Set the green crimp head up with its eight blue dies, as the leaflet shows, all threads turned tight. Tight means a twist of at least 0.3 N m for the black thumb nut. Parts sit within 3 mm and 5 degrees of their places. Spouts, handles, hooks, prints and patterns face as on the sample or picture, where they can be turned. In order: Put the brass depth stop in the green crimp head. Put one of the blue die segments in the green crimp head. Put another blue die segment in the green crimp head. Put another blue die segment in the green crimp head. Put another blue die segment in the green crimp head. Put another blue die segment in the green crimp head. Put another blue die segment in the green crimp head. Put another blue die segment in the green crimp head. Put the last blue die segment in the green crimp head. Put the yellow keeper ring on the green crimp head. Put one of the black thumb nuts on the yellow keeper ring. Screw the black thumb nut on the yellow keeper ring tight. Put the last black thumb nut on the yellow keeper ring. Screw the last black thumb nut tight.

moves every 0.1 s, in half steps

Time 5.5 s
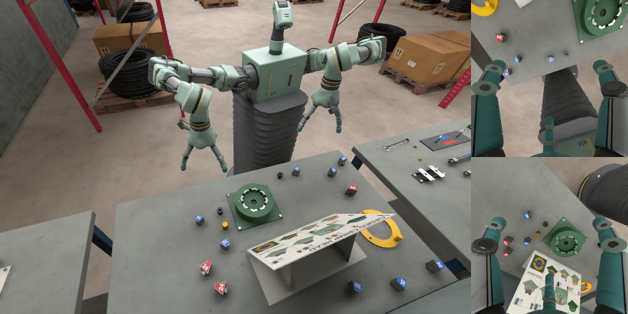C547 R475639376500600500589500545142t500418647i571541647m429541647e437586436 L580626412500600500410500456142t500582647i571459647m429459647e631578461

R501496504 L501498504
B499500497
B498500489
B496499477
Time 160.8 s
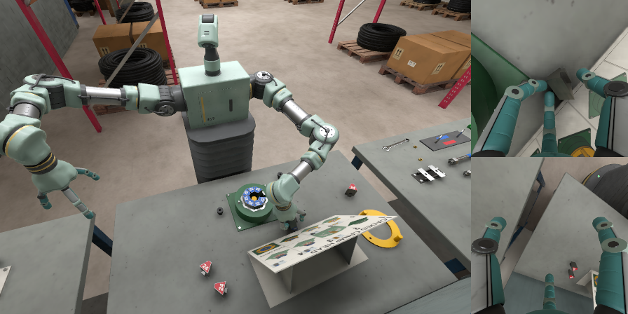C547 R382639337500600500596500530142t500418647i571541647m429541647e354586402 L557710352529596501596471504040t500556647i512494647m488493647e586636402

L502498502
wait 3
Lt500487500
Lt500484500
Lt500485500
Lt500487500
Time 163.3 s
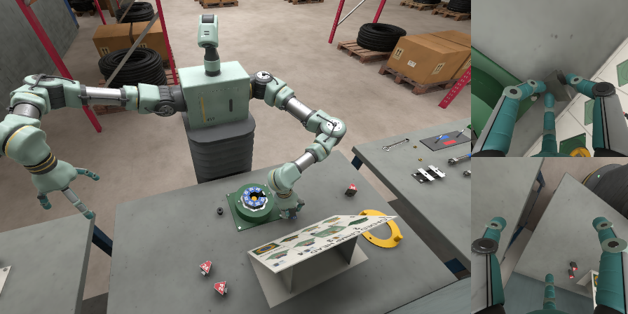C547 R382639337500600500596500530142t500418647i571541647m429541647e354586402 L559705362529596500596471504028t500538648i511492646m488493646e595632409

L524506626
L516514588
L508516554
hold
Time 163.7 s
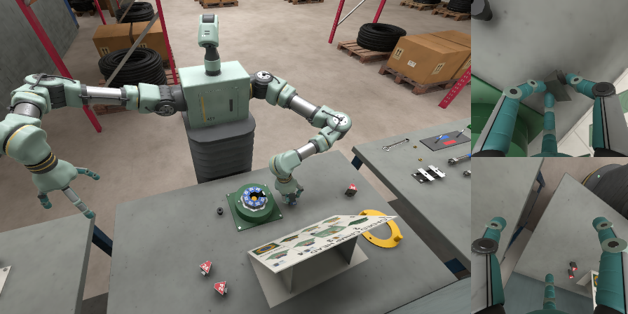C547 R382639337500600500596500530142t500418647i571541647m429541647e354586402 L562707381529596500596471505028t500538648i512492646m488493646e603634417

hold
hold
L501498504
hold
hold
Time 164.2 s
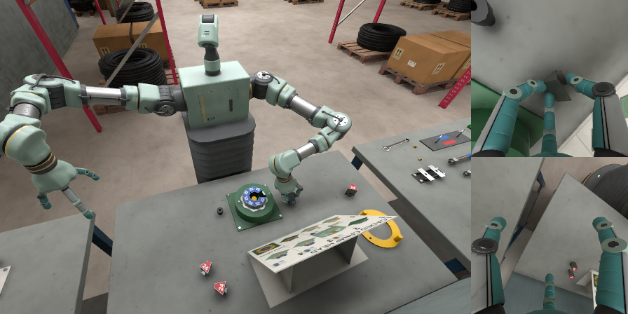C547 R382639337500600500596500530142t500418647i571541647m429541647e354586402 L562708382529596501596471504028t500538648i512492646m488493646e603634418

hold
hold
L500496500
hold
L500496500
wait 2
L500498502
L502502502
L502506502
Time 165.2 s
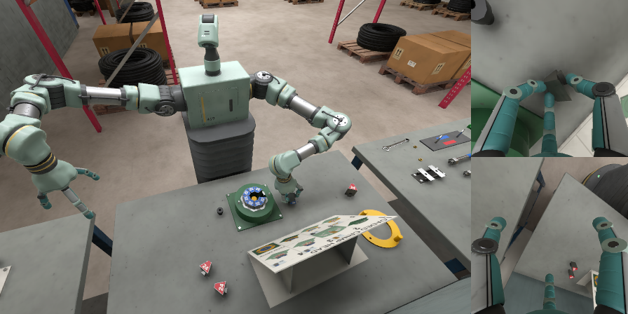C547 R382639337500600500596500530142t500418647i571541647m429541647e354586402 L562708382529596501596471504028t500538648i512492646m488493646e603635418

L502510502
L502512502
L499512504
L502496502
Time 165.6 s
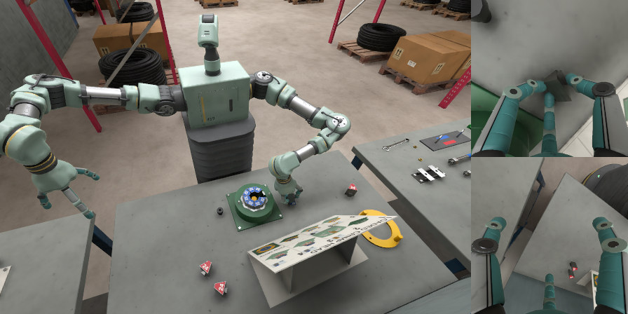C547 R382639337500600500596500530142t500418647i571541647m429541647e354586402 L562710382529596500596471505028t500538648i512492646m488493646e603636418

hold
hold
L502496502
hold
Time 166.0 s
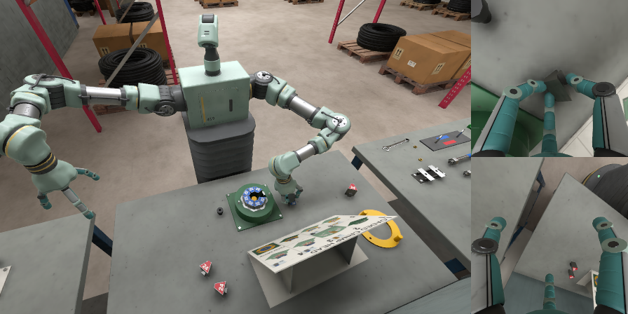C547 R382639337500600500596500530142t500418647i571541647m429541647e354586402 L562710382529596501596471504028t500538648i512492646m488493646e603636418

hold
Lt500492498i501499500m499499500
Lt500516500i505497499m495497499
Lt500519500
Lt500520500i506499499m494500499
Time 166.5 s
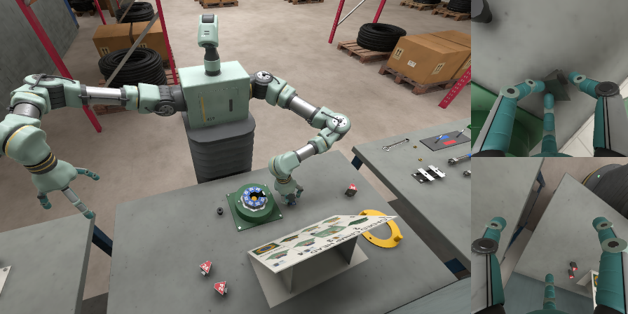C547 R382639337500600500596500530142t500418647i571541647m429541647e354586402 L562709382529596501596471504040t500548648i514490645m485491645e603636418

L501500504t500514498i504499501m496499501
Lt500503498i501500501m499500501
Lt500498499i499501502
Lt500495500m502500501
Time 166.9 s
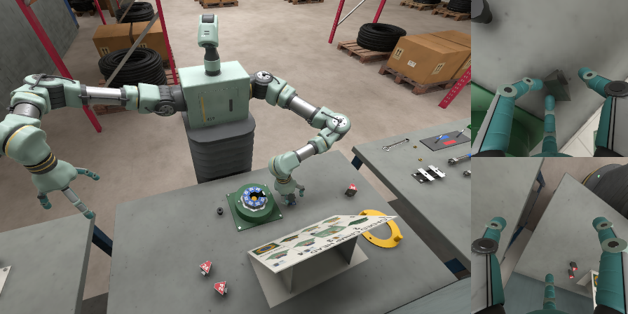C547 R382639337500600500596500530142t500418647i571541647m429541647e354586402 L562710382529596501596471504051t500559647i518489646m482490646e603636418

L502498502
Lt500498500
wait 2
L500496502
L500494502
L498486502
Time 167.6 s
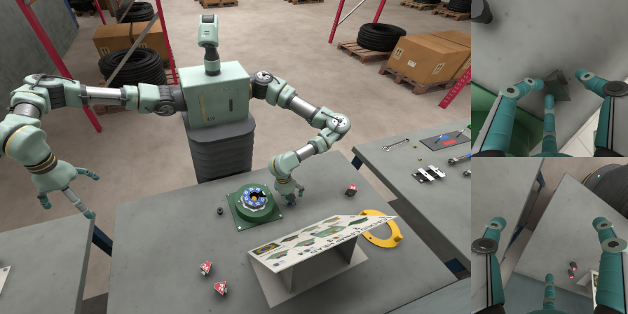C547 R382639337500600500596500530142t500418647i571541647m429541647e354586402 L562709382529596501596471505046t500555647i516490647m484490647e603636418

L495476503
L496458501502504500500
L498446502504510501500
L500442500512524502500
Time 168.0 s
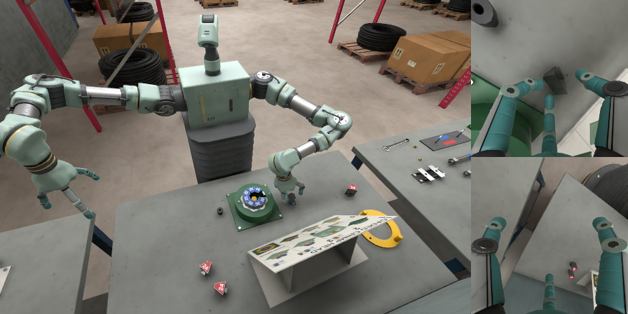C547 R382639337500600500596500530142t500418647i571541647m429541647e354586402 L561705382529596501596471503046t500555647i516490647m484490647e603633417

L504448499522540504500
L507460497533562506500
L509472496543578510500
L509480494548590513500
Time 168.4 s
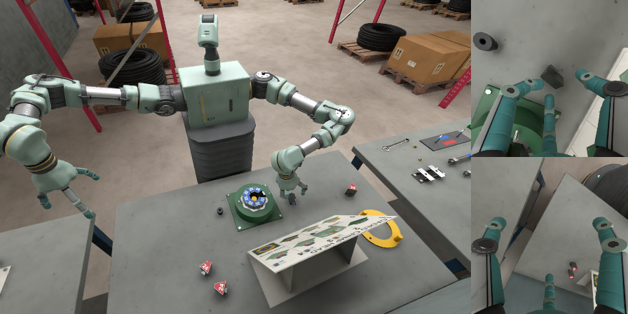C547 R382639337500600500596500530142t500418647i571541647m429541647e354586402 L562698381528596507593475474046t500555647i516490647m484490647e602625416

L511484494550594515500
L512486492551596520500
L511486494551596522500
L511488494550596525500
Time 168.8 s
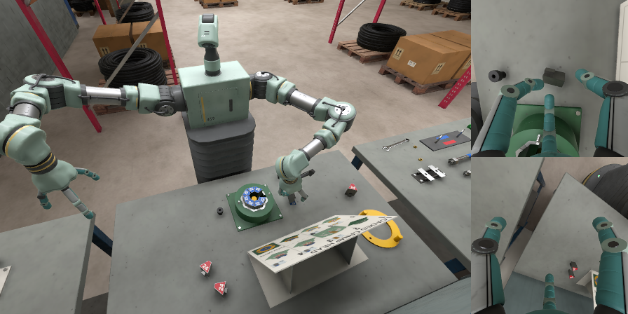C547 R382639337500600500596500530142t500418647i571541647m429541647e354586402 L564696380526594521566498425046t500555647i516490647m484490647e600619412

L511488494550596529500
L511488494549596533500
L511490494548596535500
L512494492548594539500
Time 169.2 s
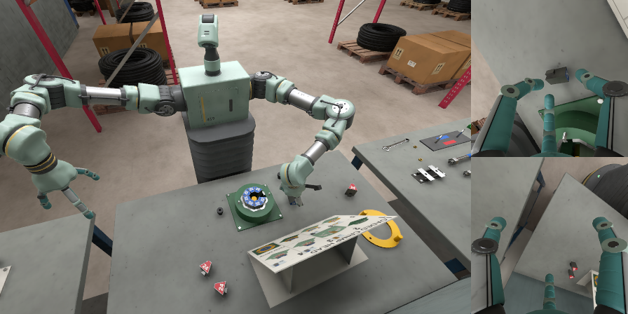C547 R382639337500600500596500530142t500418647i571541647m429541647e354586402 L565695379524591532521528406046t500555647i516490647m484490647e596614409

L511498494547594541500
L511500494547592545500
L511500494544590547500
L511500494546588551500
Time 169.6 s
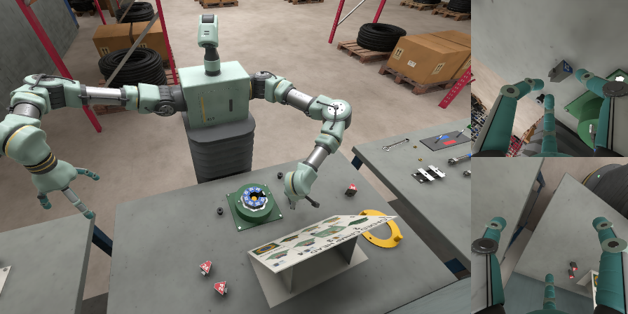C547 R382639337500600500596500530142t500418647i571541647m429541647e354586402 L567695378522587544470549418046t500555647i516490647m484490647e591612405

L511502494545588553500
L511502494544586557500
L509502494542586559500
L509502494540580558500
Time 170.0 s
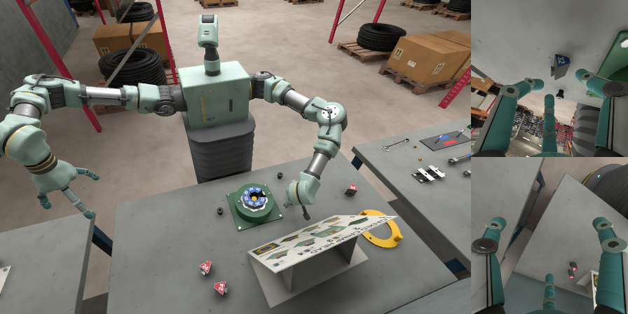C547 R382639337500600500596500530142t500418647i571541647m429541647e354586402 L568696377520582554426549453046t500555647i516490647m484490647e586612400

L509502496537572556500
L509502498530558546500e469520478
L506500499522542535500e482526487
L504500501512526521500
